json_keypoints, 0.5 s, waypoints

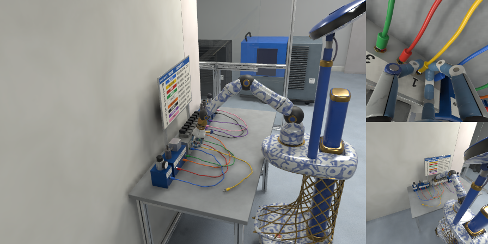R 661 80 876, 30 0 -95, -13 99 -4, 7, tips 0 -16 146, 8 7 144, -2 8 142. Base. Camera 41 1687 1928, 36 -82 -45, -93 -37 -7
{"arm": {"points": [624.3, 80.2, 990.6, 662.4, 66.8, 876.8, 658.8, 93.5, 875.6], "thumb": [0.0, -15.7, 146.0], "index": [7.7, 7.1, 143.7], "middle": [-2.2, 7.9, 141.9]}, "base": [0.0, 0.0, 0.000]}

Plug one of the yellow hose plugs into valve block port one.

{"arm": {"points": [620.0, 80.2, 991.0, 661.0, 56.9, 878.1, 654.4, 104.1, 876.0], "thumb": [0.0, 15.1, 125.1], "index": [-22.8, -13.5, 114.3], "middle": [21.1, -12.5, 116.3]}, "base": [0.5, 0.0, 0.000]}
